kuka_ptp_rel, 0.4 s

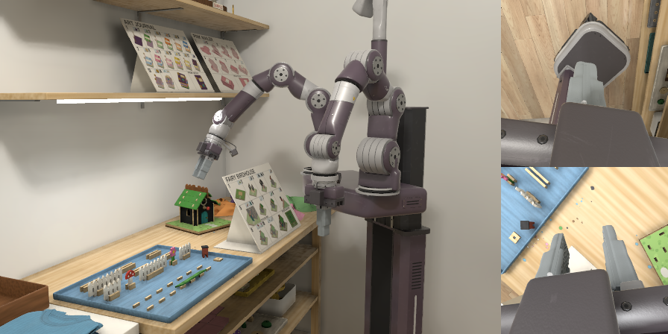R joints 28 1 42 91 39 29 -66, 475 -334 261, 46 9 -88, 12 -99 -4, 38. L joints 25 -13 52 109 0 32 3, 300 300 193, 0 0 -100, 48 -88 0, 0. Torso joints 749. Base. Camera 929 1461 550, -34 -93 -14, -94 34 -1

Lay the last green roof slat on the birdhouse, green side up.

R: PTP_REL {A1 -9.20, A2 4.26, A3 -3.31, A4 -2.98, A5 -8.66, A6 4.53, A7 1.27}
